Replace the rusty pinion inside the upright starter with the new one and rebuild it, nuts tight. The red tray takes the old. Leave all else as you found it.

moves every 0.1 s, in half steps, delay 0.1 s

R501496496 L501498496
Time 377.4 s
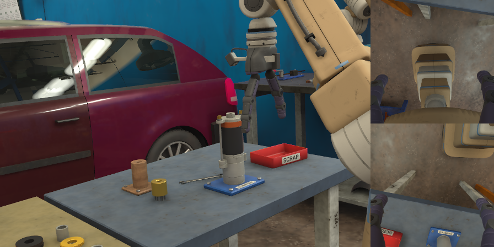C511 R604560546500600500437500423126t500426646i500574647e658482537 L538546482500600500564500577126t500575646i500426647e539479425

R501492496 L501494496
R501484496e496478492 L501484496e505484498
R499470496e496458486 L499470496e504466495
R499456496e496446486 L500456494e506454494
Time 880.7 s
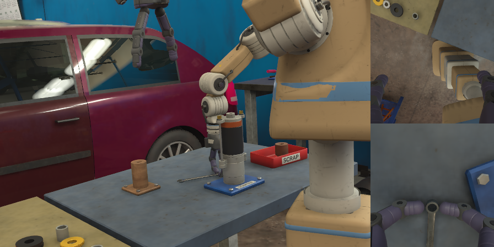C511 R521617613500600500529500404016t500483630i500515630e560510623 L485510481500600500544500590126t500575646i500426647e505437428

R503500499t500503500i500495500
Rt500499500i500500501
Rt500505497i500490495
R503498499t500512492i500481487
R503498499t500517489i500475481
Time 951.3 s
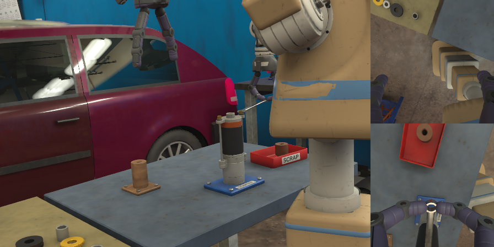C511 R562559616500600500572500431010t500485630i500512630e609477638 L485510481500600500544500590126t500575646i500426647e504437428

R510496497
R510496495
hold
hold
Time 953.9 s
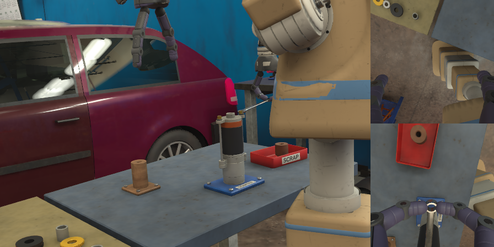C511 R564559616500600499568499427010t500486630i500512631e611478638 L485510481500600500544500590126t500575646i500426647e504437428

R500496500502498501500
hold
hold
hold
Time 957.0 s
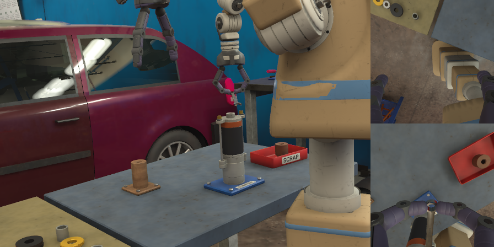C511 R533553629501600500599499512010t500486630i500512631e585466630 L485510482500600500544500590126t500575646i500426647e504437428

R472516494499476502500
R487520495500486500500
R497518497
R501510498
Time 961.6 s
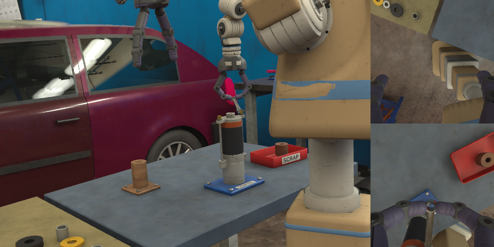C511 R538558626500600500600500504009t500485630i500512631e589470633 L485510482500600500544500590126t500575646i500426647e504437427

R515498499500506500500
R515498499500506500500
R513498498500508500500
R513498498500508500500
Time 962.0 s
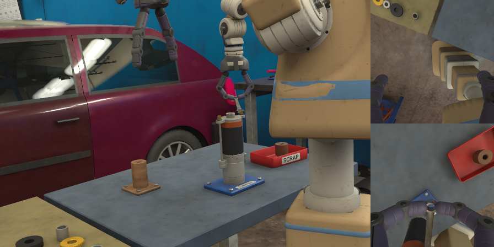C511 R540558626499600500600501500009t500485630i500512631e591470634 L485510481500600500544500590126t500575646i500426647e504437427

R515498499500506500500
R515498499500506500500e503496499
R515498499501508498500
R516498497499508497500
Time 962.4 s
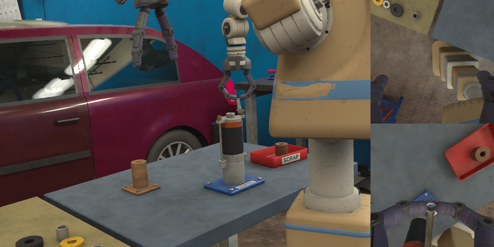C511 R541558626499600500600501495009t500485630i500512631e592469634 L485510481500600500544500590126t500575646i500426647e504437427

R516498497498506499500
R514498496500506500500
R514498496500508500500
R514498496500508500500
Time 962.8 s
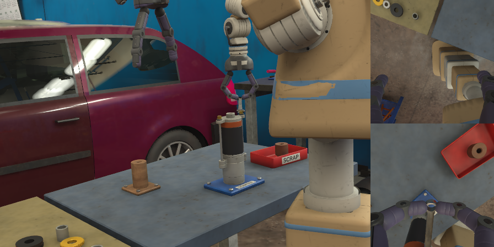C511 R544558625500600500599500488009t500485630i500512631e594470634 L485510482500600500544500590126t500575646i500426647e504437427

R514498496500506500500
R514498496500506500500
R514498496501508498500
R516498497501508498500
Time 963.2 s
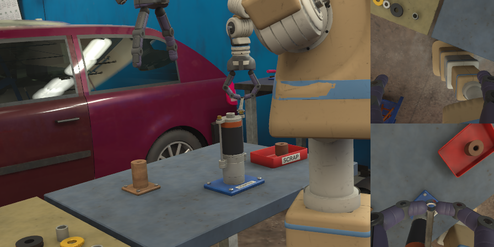C511 R545558625499600500599501484009t500485630i500512631e596470635 L485510482500600500544500590126t500575646i500426647e504437427

R516498497500506500500
R514498496498506499500
R514498496498508499500
R517498495500508500500
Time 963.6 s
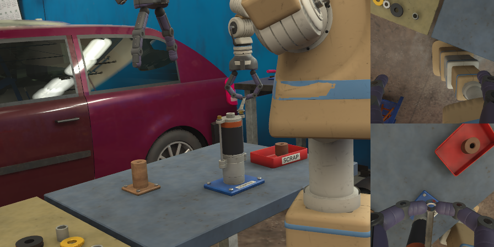C511 R547558625500600500597500478009t500485630i500512631e597471635 L485510482500600500544500590126t500575646i500426647e504437427

R515498495500506500500
R515498495501508498500
R514498496501508498500
R514498496500506500500
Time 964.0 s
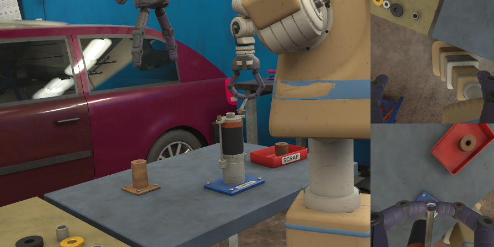C511 R549558624500600500596500472009t500485630i500512631e599471635 L485510482500600500544500590126t500575646i500426647e504437427

R515498495500506500500
R515498495500508500500
R515498495498508499500
R515498495498506499500
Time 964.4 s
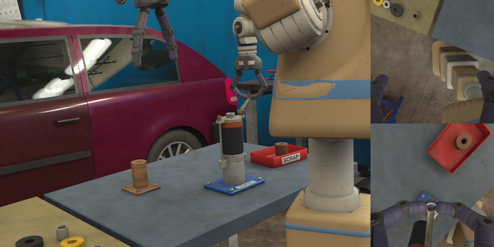C511 R550558624500600500595501468009t500485630i500512631e601472636 L485510482500600500544500590126t500575646i500426647e504437427

R513498494500506500500
R513496494501508498500
R515496495501508498500
R515498495500506500500
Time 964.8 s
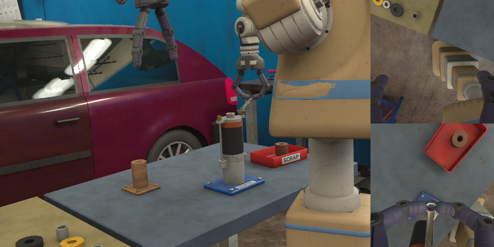C511 R552557623500600500592500462009t500485630i500512631e602472636 L485510482500600500544500590126t500575646i500426647e504437427

R515498495500506500500t500518487i500475480
R515498495500508500500
R513498494500508500500
R513498494500506500500
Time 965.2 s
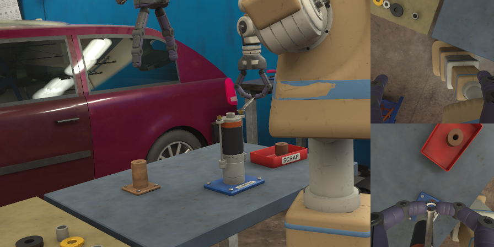C511 R554558622499600500591501458009t500485630i500511630e603473636 L485510482500600500544500590126t500575646i500426647e504437427

R515498493499506497500
R515498493499508497500
R513498492500508500500
R513498494500506500500
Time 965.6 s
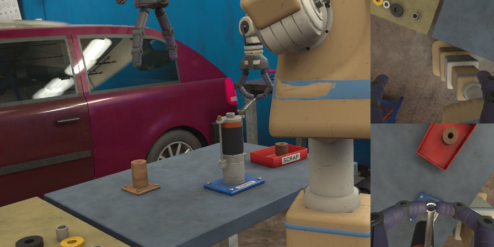C511 R555558621500600500588500452009t500485630i500511630e605474637 L485510482500600500544500590126t500575646i500426647e504437427

R513498492500506500500
R513498492500508500500
R513498492500508500500
R513498492501506498500
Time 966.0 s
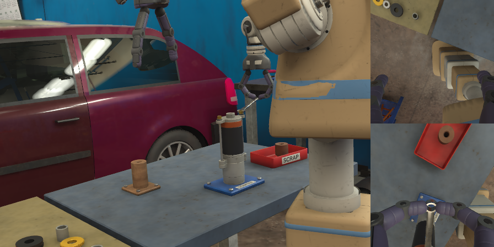C511 R557558620499600500586501448009t500485630i500511630e606474637 L485510482500600500544500590126t500575646i500426647e504437427

R513498492499506497500
R516498491498508499500
R498496499502498501500
R495496502502494501500
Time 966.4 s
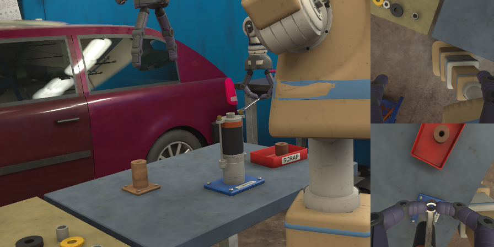C511 R558558620499600500583501444009t500485630i500511630e606474637 L485510482500600500544500590126t500575646i500426647e504437427

hold
hold
hold
hold
R506496496
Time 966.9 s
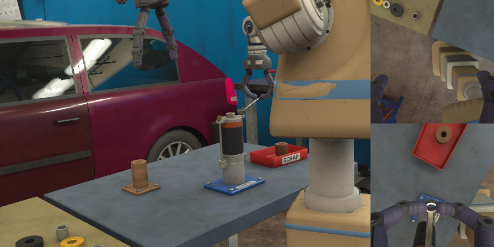C511 R557558620499600501585501447009t500485630i500512630e606474637 L485510482500600500544500590126t500575646i500426647e504437428

R508496494500498500500
R509498493
R511498493
hold
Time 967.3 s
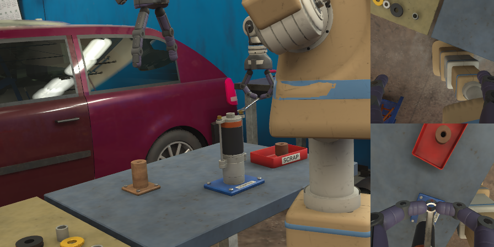C511 R558558620499600501585501447010t500485630i500511630e607474637 L485510482500600500544500590126t500575646i500426647e504437428

hold
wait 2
R504498495500500500500
R506498496500502500500
R509498493500504500500
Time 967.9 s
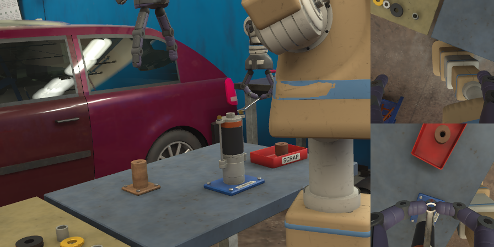C511 R558558620499600501584501446010t500485630i500511630e607475637 L485510482500600500544500590126t500575646i500426647e504437427

R512498491500506500500
R512498491500506500500
R512498491501506498500
R512496489499506497500
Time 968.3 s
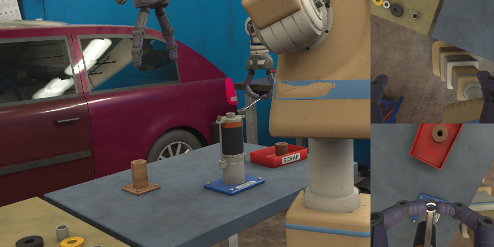C511 R559558619499600501582502442009t500485630i500511630e607475637 L485510482500600500544500590126t500575646i500426647e504437427

R512498489498506499500
R512498489500506500500
R512498489500506500500
R512498489500506500500
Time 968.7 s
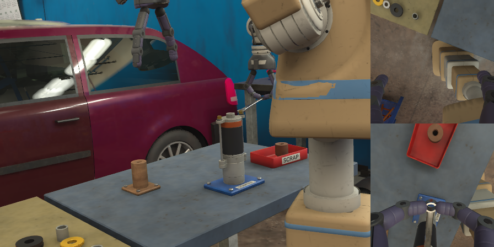C511 R560558618499600501579501439009t500485630i500511630e608475637 L485510482500600500544500590126t500575646i500426647e504437427

R510498489501506498500
R510496489501506498500
R501496496500500500500
R500498500500500500500
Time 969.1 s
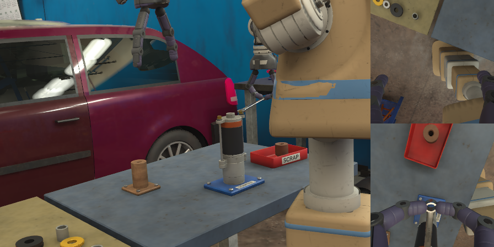C511 R561557617499600501576501435009t500485630i500511630e608475637 L485510482500600500544500590126t500575646i500426647e504437427

hold
R503498497500500500500
hold
hold
R506496496500502500500
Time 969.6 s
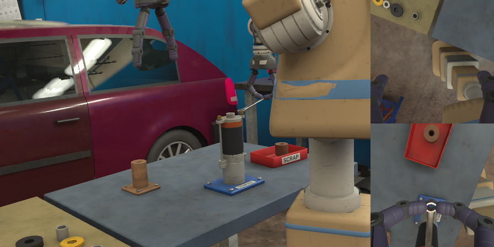C511 R561558617499600501576501435009t500485630i500512630e608475637 L485510482500600500544500590126t500575646i500426647e504437428

R506496494
R509498493500500500500
R509498493498498499500
hold
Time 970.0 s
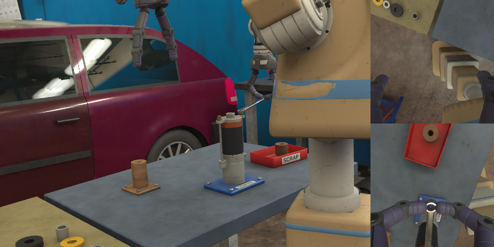C511 R561558617499600500576501435009t500485630i500511630e609476637 L485510482500600500544500590126t500575646i500426647e504437427

hold
R509498493500502500500
R512498491500504500500
hold
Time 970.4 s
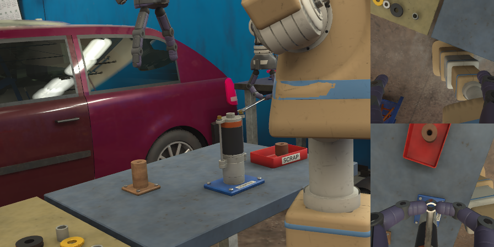C511 R562558617499600500575501434009t500485630i500511630e610476637 L485510482500600500544500590126t500575646i500426647e504437427

hold
R506496494
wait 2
R506498494501500498500
R506498494501502498500
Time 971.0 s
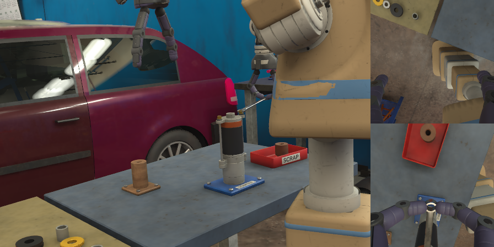C511 R562558616499600501574501433009t500485630i500511630e609476637 L485510482500600500544500590126t500575646i500426647e504437427

R507498492500504500500
R510498491500504500500
R510496489500504500500
R510496489500506500500
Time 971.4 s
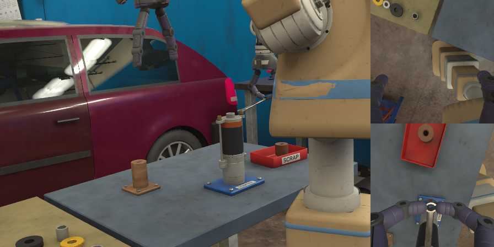C511 R563557615499600501571501430009t500485630i500511630e609476637 L485510482500600500544500590126t500575646i500426647e504437427

R510498489500506500500
R510498489500506500500
R510498489498506499500
R510498489499506497500
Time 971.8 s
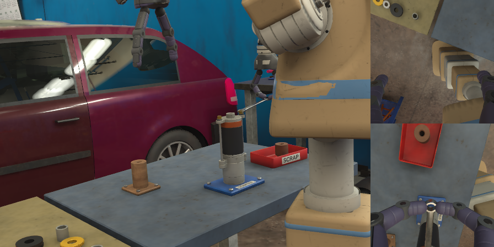C511 R564558614499600501568501427009t500485630i500511630e610476637 L485510482500600500544500590126t500575646i500426647e504437427

R510498489501506498500
R511496487500506500500
R510496489500506500500
R510498489500506500500
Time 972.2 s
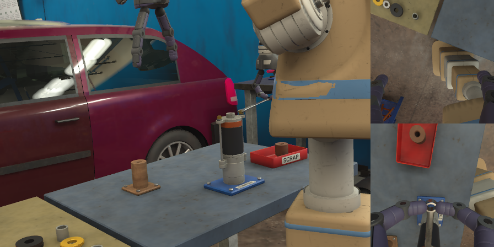C511 R565557613499600501565501424009t500485630i500511630e610476637 L485510482500600500544500590126t500575646i500426647e504437427

R510498489
R508498490500502500500
R507498492498502499500
hold
